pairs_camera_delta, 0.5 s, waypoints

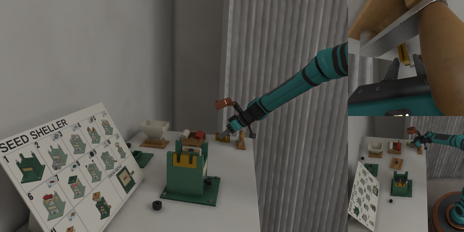R 241 94 1278, -59 56 59, -59 20 -78, 38. Camera 446, 1 -97 -25

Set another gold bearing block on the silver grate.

position x=+0 y=+2 z=+0 rotation rx=+0.0 ry=+0.5 rz=+0.1 grip=-38
